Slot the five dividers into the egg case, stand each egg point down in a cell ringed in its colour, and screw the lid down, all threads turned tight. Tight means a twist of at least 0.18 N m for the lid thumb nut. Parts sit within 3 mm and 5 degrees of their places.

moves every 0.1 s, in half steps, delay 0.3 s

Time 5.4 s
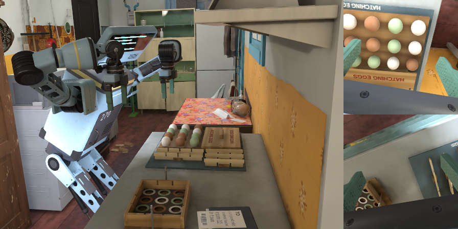C515 R447570560499600500529500596110e375527536 L494577640500600500530500595110e501535717

hold
R500494500 L500494500e508512495
R498478500e495474507 L498478500e515522490
R498460500500500498500e491454511 L498460500500500498500e515520485
R500450500e491444513 L500450500e510510481
R500448500e495442513 L500448500e506502481
R500456500e497446510 L500456500e502498484
R500466500e499450506 L500468500e501500486
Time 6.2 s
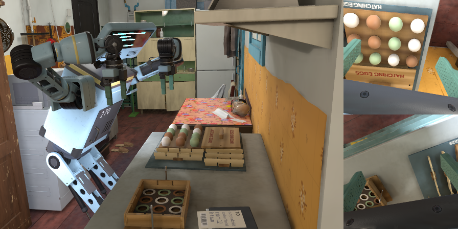C515 R447563560501600500529500596110e374522537 L494570641501600499530501595110e503538715

R502484500500500502500e502460502 L502486500e501510488
R502498500 L502500498500500502500e503520488
R502504500 Le502512496
L500502500
hold
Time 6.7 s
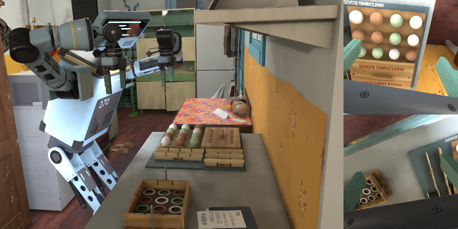C515 R447554560500600500529501596110e373507539 L494561641500600499530501595110e504538711

hold
B499499503
B498495511
B495490522
B492485534
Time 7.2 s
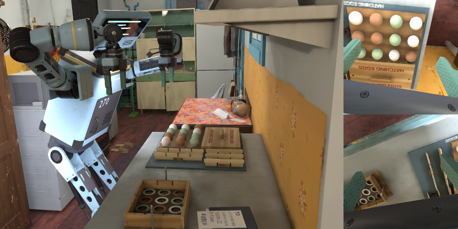C515 R447555560499600500529500596110e373507539 L494562641500600499530501595110e504540710

B490480545
B488475555
B487471563
B486469569
B485467574
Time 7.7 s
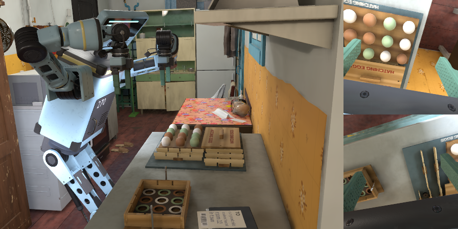C515 R454555561500600500518501598110e381507533 L491562647500600499518501598110e494540716

B484465577
B484465577
B485466575
B485467573
B486470568
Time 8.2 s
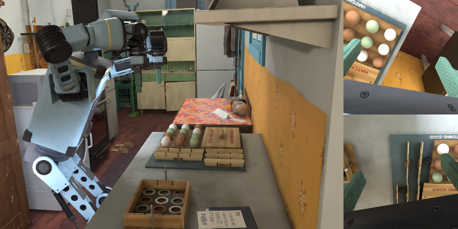C515 R469555567500600499490501600110e406507520 L482562660500600499491501600110e467540727

B487473561
B489476552
B491481543
B493486532
B496491521
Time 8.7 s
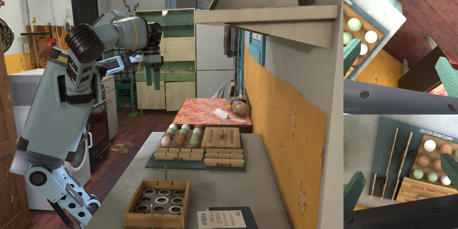C515 R482555575500600499465501594110e433507515 L470562668500600499466501594110e437540730

hold
hold
hold
hold
hold
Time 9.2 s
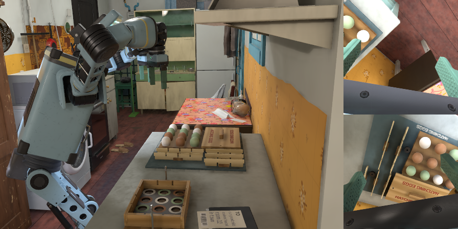C515 R486555579500600499457500590110e445507515 L466562671500600499458501591110e426540729

hold
hold
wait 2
R500500498
R501500492500504500500
R505502487502506500500
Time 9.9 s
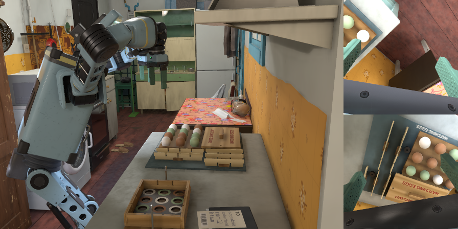C515 R485555579500600499457500590110e445507515 L466562671500600499458501591110e426540729

R506502483502508498500e491508489
R506502477502510498500e487508485
R505502473502512498500e484510483
R507504469504514500500e484516479
R509508465504516500500e484520477
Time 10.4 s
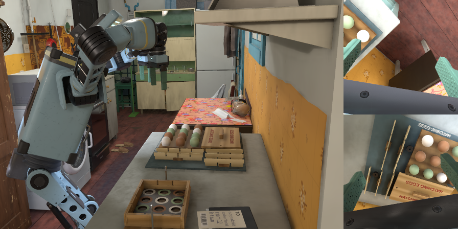C515 R486555576501600501462500592110e444509513 L466562671500600499458501591110e426540729

R510508463504516500500e484524475
R508512461504518500500e483528473
R506516461506518499500e483532473
R506518461506518499500e483534473
R508522461506520501500
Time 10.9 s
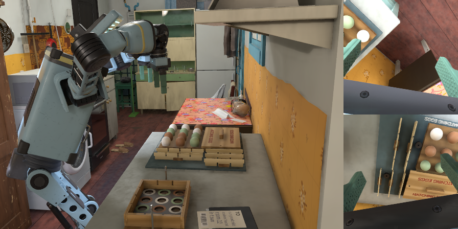C515 R489557567502600505475496597110e439513507 L466562671500600499458501591110e426540729

R508526463506520503500
R507530469506518503500e492544477
R505534473506516503500e496548478
R506536477507516505500e500550482
R508538483507514505500e505550485
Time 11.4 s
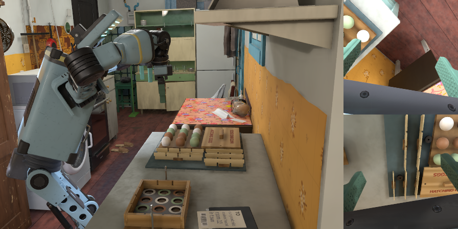C515 R490563557502599511494489599110e435523500 L466562671500600499458501591110e426540729

R509540489507512505500e509550489
R508540495505510506500e511548491
R508540503503510506500e520548496
R511538509503508506500e522544500
R511536513503506506500e524540504
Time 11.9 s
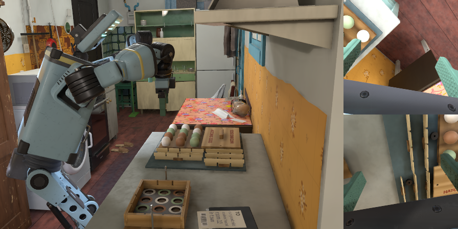C515 R492573552499598518507482598110e435537495 L466562671500600499458501591110e426540729

R512534517500504504500e527538505
R512530521498502502500e529534507
R512528523496502502500e533528511
R512524523496502502500e533520513
R512520523496500502500e531514513
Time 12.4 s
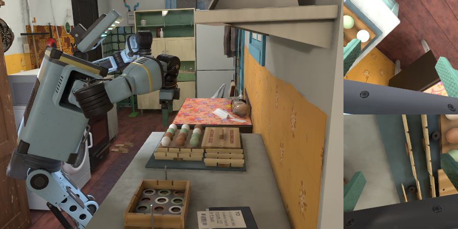C515 R495583555496598520514481597110e441549495 L466562671500600499458501591110e426540729

R510518523494500501500e532510517
R512514523492500499500
R512510521492500499500
R512508519492500499500e528502515
R510506517492498497500e526500516
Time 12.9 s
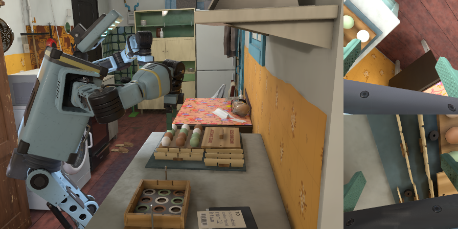C515 R499589561494599515515486598110e450554499 L466562671500600499458501591110e426540729

R511504515492498497500
R509502513492500497500
R509500511492500497500
R509500507491500495500
R507498505494500497500
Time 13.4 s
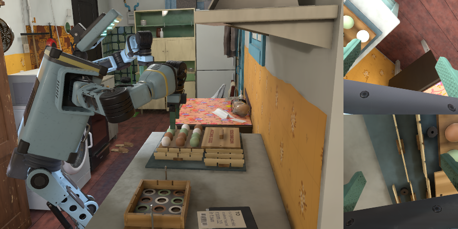C515 R502590566496600507514493599110e457555503 L466562671500600499458501591110e426540729

R505498506496500496500
R504498504496502498500
R504500502496502498500
R504500502498500498500
Re500488498
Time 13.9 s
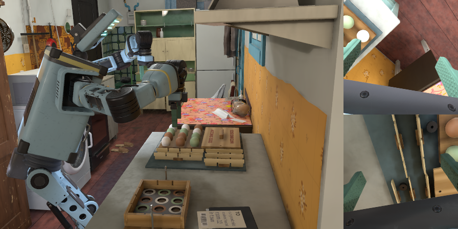C515 R504590568500600501514499599110e462556507 L466562671500600499458501591110e426539729

hold
hold
hold
hold
hold
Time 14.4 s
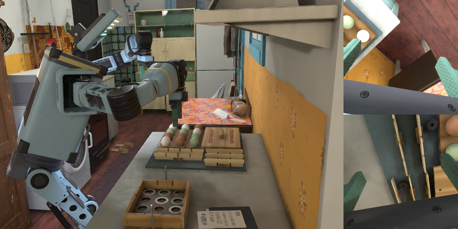C515 R504590568500600500515500599110e462555507 L466562671500600499458501591110e426539729

R500512500500500500460 L493500513e487490515
R498526500500500500460 L485500530e473476531
R498542500500500500460 L475500553e451466553
R500554500500500500460 L465498572e428456567
R498562498500500500460 L456500587e414456571
R498562498500500500460 L453498593e404462570
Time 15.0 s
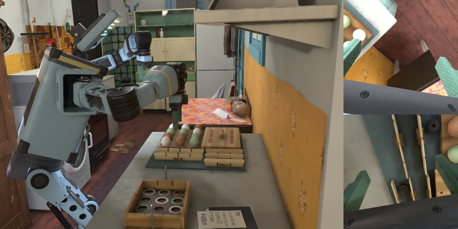C515 R504594568500600500515500599089e462555507 L464562675500600500458501591110e423537733

R500562500500500500470 L455500591e413478559
R500560500 L460500580e422484546
R500548500 L472500559e445496531
R498532498 L481498536e468504519
R500516500 L492500517e487500507
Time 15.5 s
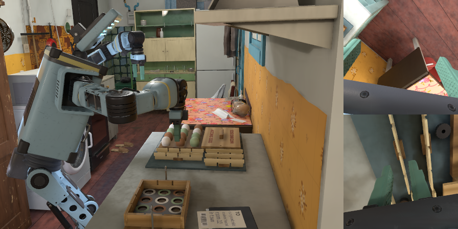C515 R504611568500600500515500599023e460558506 L453562699501600499458501591110e401527751

hold
L500500500
hold
R500502500
R500512498
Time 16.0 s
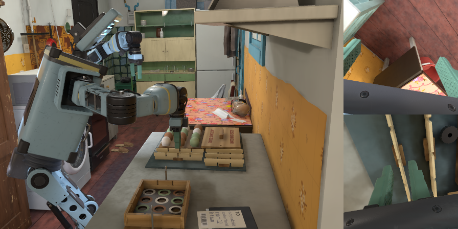C515 R504617568500600500515500599023e460559505 L449562706501600500458501591110e392527756

R498524496
R498532496500502500500
R500538496
R500536498
R500528500
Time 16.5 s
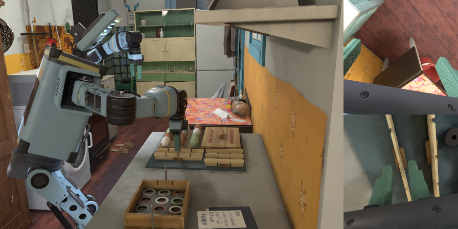C515 R504620568500600500515500599023e460559505 L449562706500600500458500591110e392527756

R500516500
hold
hold
R500500500502500500477
hold
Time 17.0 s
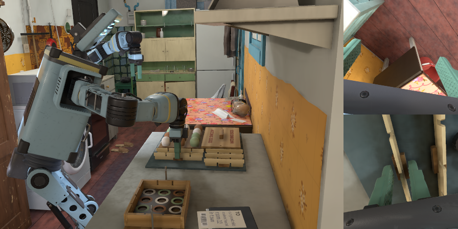C515 R504627567500600500516500599023e460561506 L449562706500600500458500591110e393527756

R500500500500500500500
hold
R500496500
R500486500
R500472500
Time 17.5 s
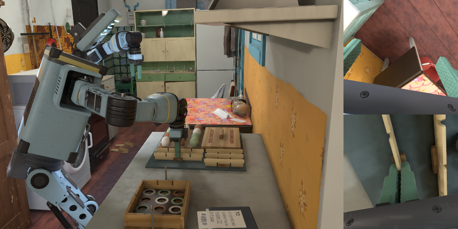C515 R504627567500600501516499599004e460560505 L449562706501600500458500591110e393527756

R500456500
R500440498
R497424490500504500500
R496418480500510500500
R490440457498522502500
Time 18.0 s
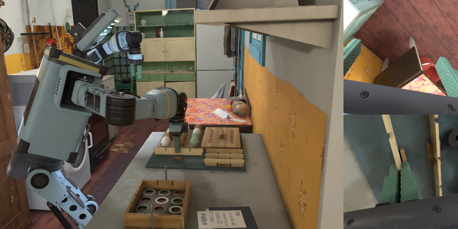C515 R504620567500600501516499599004e459559505 L449562706500600500458500591110e393527756

R485470433498532502500
R485490423498536500500
R482498421498536500500
R483500423498536500500e439490470
R483500423498536500500
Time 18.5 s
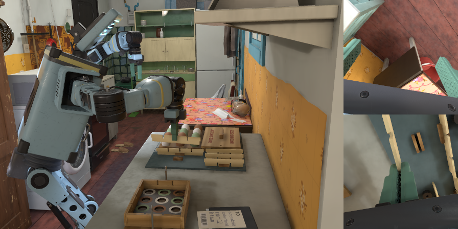C515 R501605556500600500534500594004e452555500 L449562706500600500458501591110e393527756

R483500423498536498500
R483500423498536498500
R483500423498536500500
R483498423498536500500
R483500423498538500500e453496490
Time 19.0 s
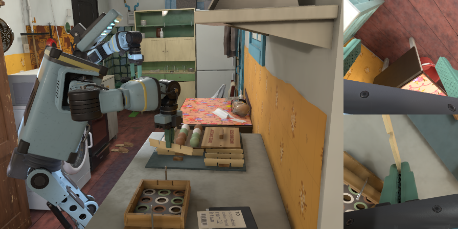C515 R496605535500600499564501577004e435551493 L449562706501600500458501591110e393527756

R483500423498538498500
R485500423498536498500
R482500421496536498500
R483498423498536498500
R483498423498536498500
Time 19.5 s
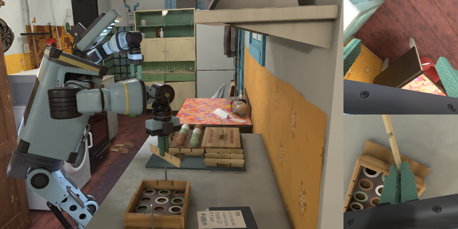C515 R491605515500600497586502550004e421549490 L449562706501600500458501591110e393527756

R483500423498536498500e470500499
R483500423498536498500
R483500423498536498500
R483502425498536500500
R483514431498532498500
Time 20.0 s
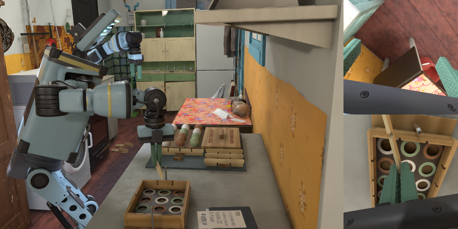C515 R486605494500600496598501518004e411547489 L449562706500600500458501591110e393527756

R486528443498526498500
R493532465498516498500
R497530486498508500500
R500518498
Re500506500
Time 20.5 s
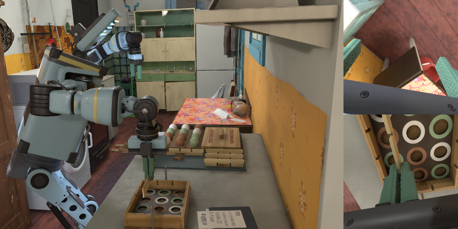C515 R482609476499600495599500489004e407546489 L449562706501600500458501591110e393527756

R500500500
L500500500
R500500500
R502504502
R504510504
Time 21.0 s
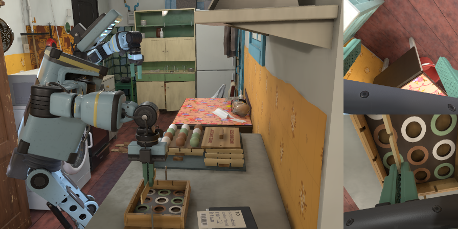C515 R482612475499600494599500487004e407547489 L449562706500600500458500591110e393527756

R505512506502500500500
R505512506
R504512504
R502512500
R500512500
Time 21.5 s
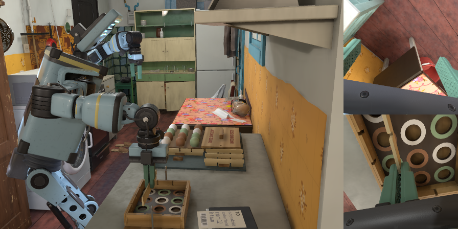C515 R482614476499600495599500487004e408548489 L449562706500600500458500591110e393527756

R498510500
R500506502
R500504504
R500508504504500498500
R500514502506500497500
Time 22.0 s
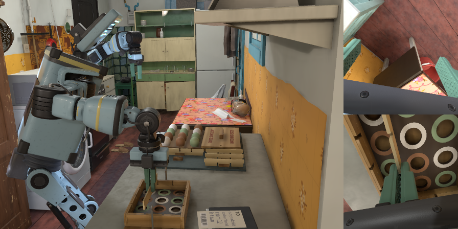C515 R483617476499600495599500487004e409548489 L449562706500600500458500591110e393527756

R500518500508500499500
R500518500506500499500
R500514500
R500508500
R502504500
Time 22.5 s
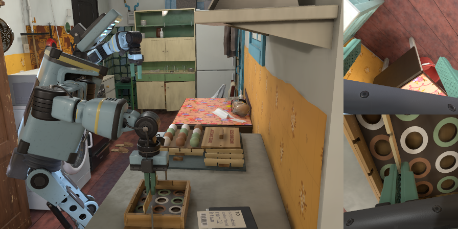C515 R483621477500600500599500487004e409549489 L449562706501600500458500591110e393527756

R504504500
R506502499500500500500
R506504499
R506502499
R506500499
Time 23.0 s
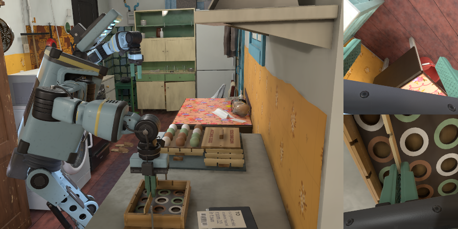C515 R483622477500600501599500487004e409549489 L449562706501600500458501591110e393527756

R508502499
R506504499
R504510500
R502514500
R500514500e502508500
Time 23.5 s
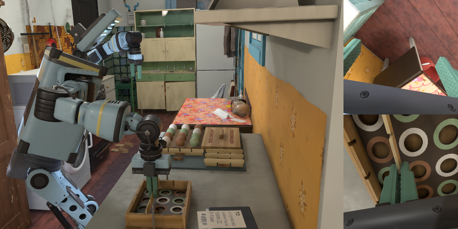C515 R485623477500600501599500487004e411550489 L449562706501600500458501591110e393527756

R498512500e500512498
R498508500e500508498
Re502498500
hold
hold
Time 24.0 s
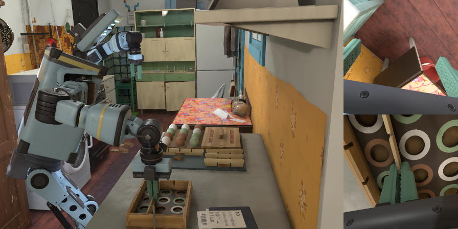C515 R485626477501600501599499487004e411551489 L449561706501600500458501591110e393527756

R500500500
hold
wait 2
R500500500500500500520
hold
hold
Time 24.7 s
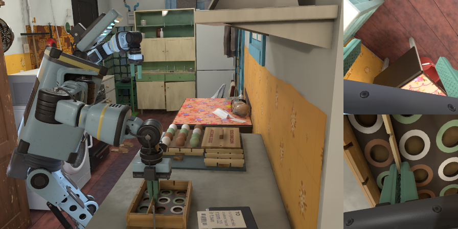C515 R485626477501600501599499487004e411551489 L449562706501600500458500591110e393527756

hold
hold
R500490500
R498476500
R498454500
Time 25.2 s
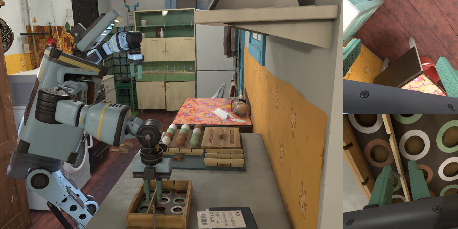C515 R485626477501600501599499487024e411551489 L449562706500600500458500591110e393527756

R500434502500498500500
R504430524500490500500
R511438551500480502500
R515462571500470502500e506502499
R516486581500466500500
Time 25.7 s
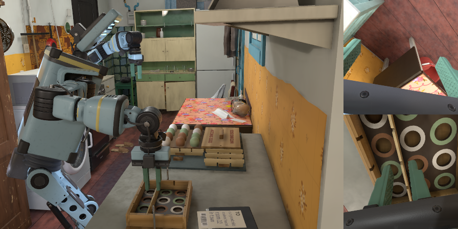C515 R485614477501600500599499488024e410549489 L449562706500600500458500591110e393527756

R516500585500464500500
R518502587500464500500
R518500587502464500500
R516500587502464500500
R516500587500464500500e541512504
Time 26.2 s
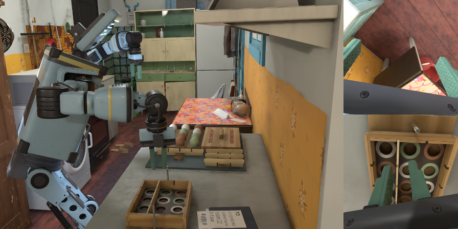C515 R489608498500600500598500518024e412548489 L449562706500600500458500591110e393527755

R516500587500464500500
R518500587500464500500
R516500585500464502500
R516502587500464502500
R516502587502464500500
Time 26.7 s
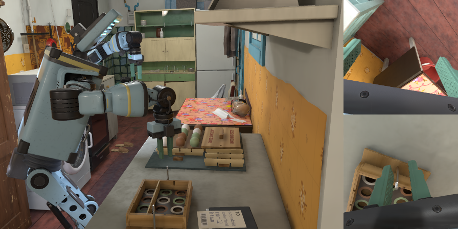C515 R494607521501600500587499550024e422550490 L449562706500600500458500591110e393527756

R516500587502464500500
R516500587500464500500
R516500587500464500500
R516500587500464500500
R516500587500464500500
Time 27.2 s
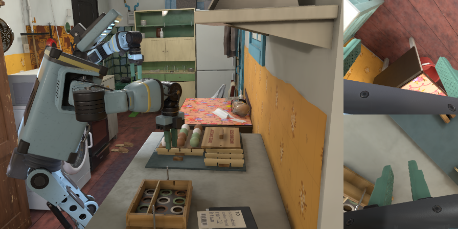C515 R498607544500600500564500576024e438552494 L449562706500600500458500591110e393527755

R516502587500464500500
R516502587500464500500
R516504585500464500500e565510554
R513528567500472500500
R508556545502482500500
